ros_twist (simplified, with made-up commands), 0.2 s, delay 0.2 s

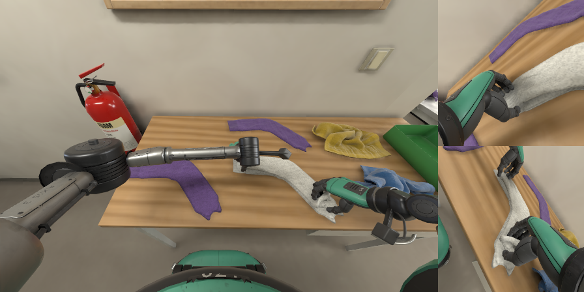R 298 -337 840, 0 -1 -100, 86 51 -1, 33, tips 15 23 124, 21 71 125, 4 71 125, -12 71 122, -28 73 110. L 455 -93 838, -1 0 -100, -100 4 1, 42, tips 15 -18 124, 21 -75 125, 4 -75 125, -12 -70 121, -28 -72 109. Base. Head 0 43. Camera 126 0 1316, 66 0 -75, 0 -100 0

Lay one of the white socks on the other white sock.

right_twist: {linear: {x: -0.008, y: -0.004, z: -0.002}, angular: {x: 0.00, y: 0.00, z: 0.00}}
right_gripper: {position: 0.044}
right_thumb: {thumb_x: 0.000, thumb_y: -0.018, thumb_z: 0.000}
right_index: {index_x: 0.000, index_y: 0.019, index_z: 0.000}
right_middle: {middle_x: 0.000, middle_y: 0.019, middle_z: 0.000}
right_ring: {ring_x: 0.000, ring_y: 0.020, ring_z: 0.000}
right_little: {little_x: 0.000, little_y: 0.020, little_z: 0.000}
left_twist: {linear: {x: 0.000, y: 0.000, z: 0.000}, angular: {x: 0.00, y: 0.00, z: 0.00}}
left_gripper: {position: 0.040}
left_thumb: {thumb_x: 0.000, thumb_y: 0.018, thumb_z: 0.000}
left_index: {index_x: 0.000, index_y: -0.008, index_z: 0.003}
left_middle: {middle_x: 0.005, middle_y: -0.004, middle_z: 0.001}
left_ring: {ring_x: 0.000, ring_y: -0.019, ring_z: 0.000}
left_little: {little_x: 0.000, little_y: -0.015, little_z: 0.000}
cmd_vel: {linear: {x: 0.000, y: 0.000}, angular: {z: 0.00}}
head: {pan: 0.00, tilt: 0.00}
